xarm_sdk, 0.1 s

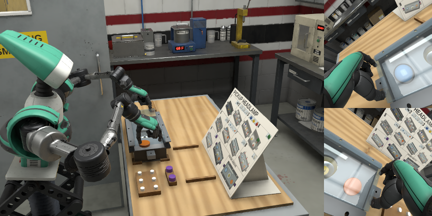R 472 -100 120, 1 8 -100, 100 -2 1, 46, tips 9 6 124, 12 89 125, 6 44 73, -10 40 65, -21 39 59. L 472 223 117, 0 -6 -100, -100 -2 0, 46, tips 8 -5 124, 12 -90 125, 7 -43 73, -10 -40 65, -21 -39 58. Base. Camera 348 -1270 773, 14 91 -40, 99 -17 -3
right.set_servo_cartesian([471.8, -99.8, 119.6, 179.6, -4.4, 88.9])
right.set_gripper_position(407)
right.move_thumb(8.9, 5.6, 123.7)
right.move_index(11.9, 89.3, 125.0)
right.move_middle(6.0, 43.8, 72.7)
right.move_ring(-9.8, 40.1, 64.7)
right.move_little(-21.1, 38.8, 58.6)
left.set_servo_cartesian([472.2, 222.6, 117.2, -179.8, -3.4, -88.7])
left.set_gripper_position(409)
left.move_thumb(8.3, -5.5, 123.7)
left.move_index(11.8, -90.3, 124.9)
left.move_middle(6.7, -43.2, 72.9)
left.move_ring(-9.7, -39.9, 64.7)
left.move_little(-20.9, -39.0, 58.5)
base.move(0.0, 0.0, 0.0)

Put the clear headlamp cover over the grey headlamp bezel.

right.set_servo_cartesian([468.6, -94.2, 117.5, 180.0, -4.8, 90.3])
right.set_gripper_position(403)
right.move_thumb(14.8, 5.2, 124.1)
right.move_index(15.2, 87.6, 125.6)
right.move_middle(5.9, 43.8, 72.6)
right.move_ring(-9.9, 40.2, 64.4)
right.move_little(-20.8, 38.9, 58.7)
left.set_servo_cartesian([469.9, 213.6, 116.1, -180.4, -3.9, -90.0])
left.set_gripper_position(397)
left.move_thumb(15.4, -5.9, 124.3)
left.move_index(14.9, -87.9, 125.6)
left.move_middle(6.7, -43.2, 72.8)
left.move_ring(-9.8, -40.0, 65.5)
left.move_little(-20.6, -39.0, 58.3)
base.move(-0.2, -0.1, 0.0)
